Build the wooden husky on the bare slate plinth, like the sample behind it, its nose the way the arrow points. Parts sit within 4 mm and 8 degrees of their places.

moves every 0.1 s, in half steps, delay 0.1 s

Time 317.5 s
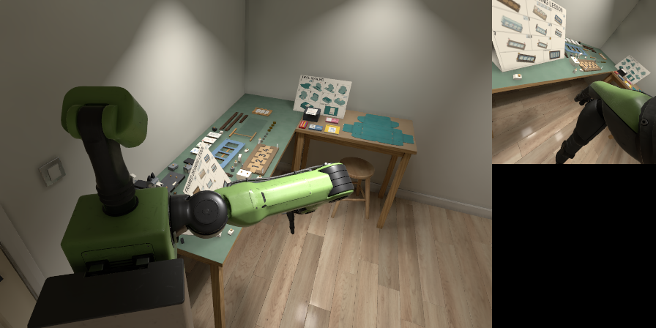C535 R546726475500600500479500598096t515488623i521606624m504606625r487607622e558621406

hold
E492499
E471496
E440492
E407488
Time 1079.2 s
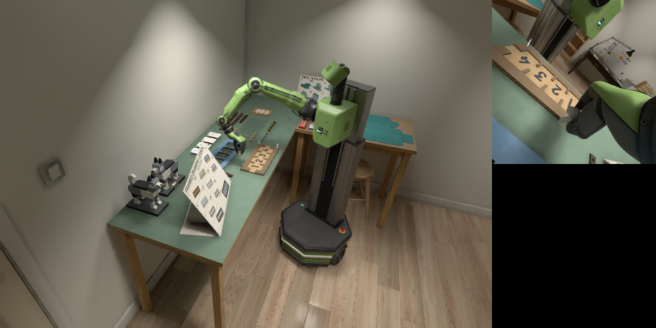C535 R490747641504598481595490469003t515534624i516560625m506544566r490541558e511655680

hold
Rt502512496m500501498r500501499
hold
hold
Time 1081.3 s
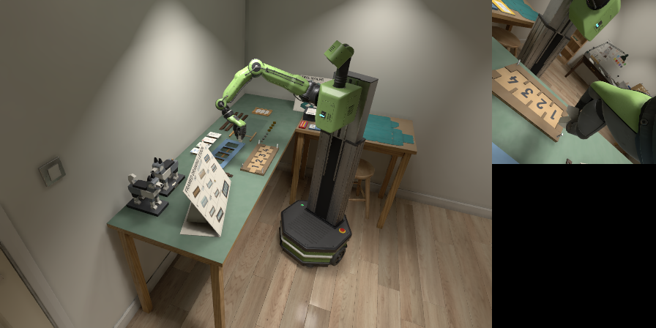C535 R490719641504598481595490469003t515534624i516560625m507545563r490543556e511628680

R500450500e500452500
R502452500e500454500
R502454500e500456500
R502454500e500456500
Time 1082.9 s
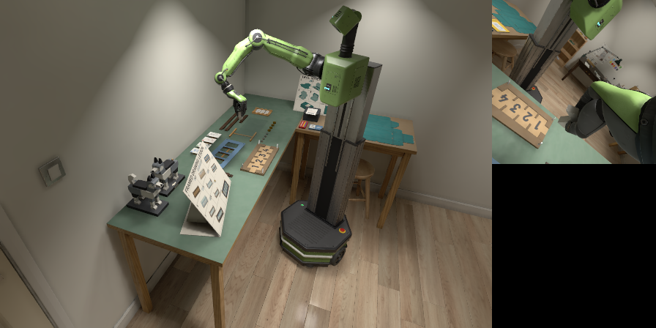C535 R490682641504598481595490469003t517534625i516560625m507545563r490543556e511590680

hold
Rt500512496
hold
hold
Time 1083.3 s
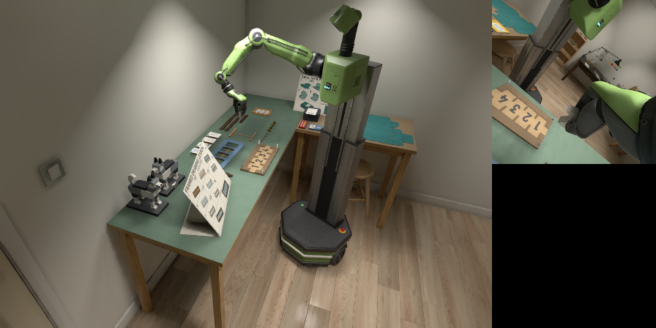C535 R490682641504598481595490469003t516534624i516560625m507545563r490543556e511590680

R494504500498508504500
R488510499495518510500
R482518501491528512500
R480522501489532513500
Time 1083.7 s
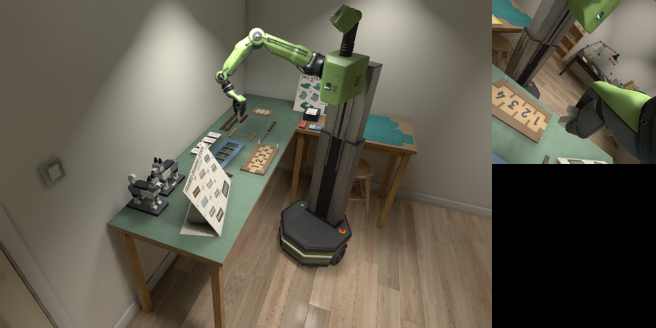C535 R488684640496597478591494459003t516534624i516560625m507545563r490543556e511591685

R478522499489534515500
R478522497489536513500
R478518495489536511500
R480516495489536511500
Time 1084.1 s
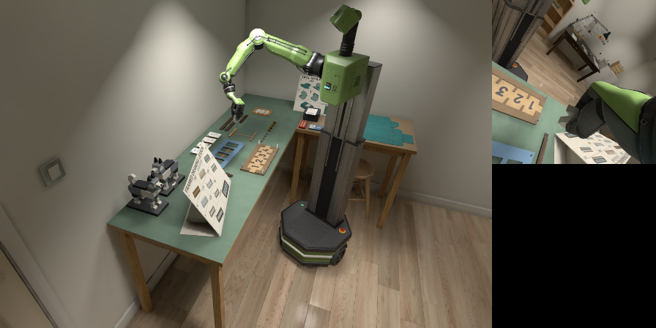C535 R483688640482595473579498439003t516534624i516560625m507545563r490543556e513593694

R480516495489536511500
R480514495489538509500
R482512495488536507500
R482508495488536507500
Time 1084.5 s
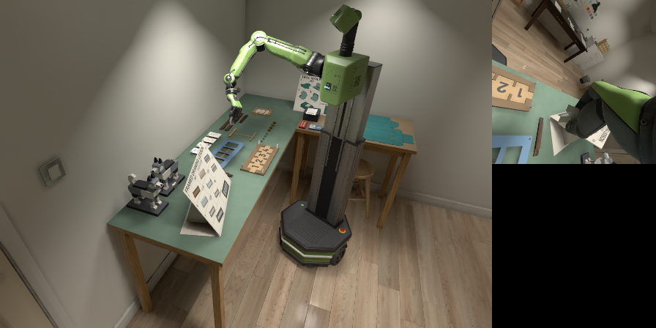C535 R478691639468591473560497420003t516534624i516560625m507545563r490543556e515598704

R482508495488538507500
R484506495488538505500
R486504495488536505500
R488502495486536503500
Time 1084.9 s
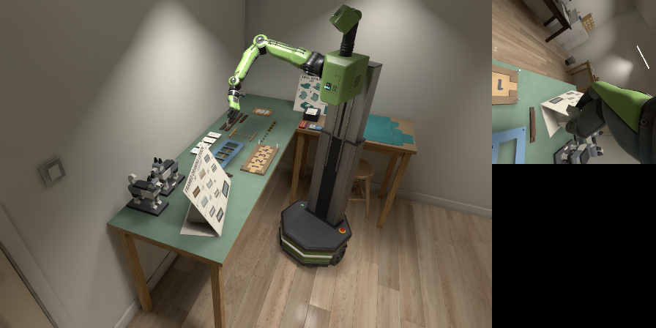C535 R474693638457587475537491407003t516534624i516560625m507545563r490543556e519605714

R488502495486536503500
R490500497486536501500
R492500498486536501500
R494498498486538501500
